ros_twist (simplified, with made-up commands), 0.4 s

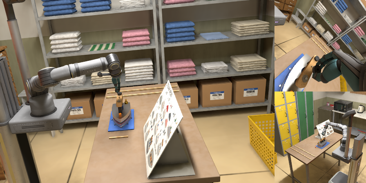R 502 -26 203, 0 0 -100, 7 100 0, 20, tips 12 22 104, 20 54 105, 5 53 105. Base. Camera 641 -1437 728, -2 93 -36, 100 -1 -9

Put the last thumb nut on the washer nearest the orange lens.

twist: {linear: {x: 0.004, y: -0.012, z: -0.015}, angular: {x: 0.01, y: -0.01, z: 0.04}}
gripper: {position: 0.005}
thumb: {thumb_x: 0.000, thumb_y: 0.000, thumb_z: 0.000}
index: {index_x: 0.000, index_y: 0.000, index_z: 0.000}
middle: {middle_x: 0.000, middle_y: 0.000, middle_z: 0.000}
cmd_vel: {linear: {x: 0.000, y: 0.000}, angular: {z: 0.000}}
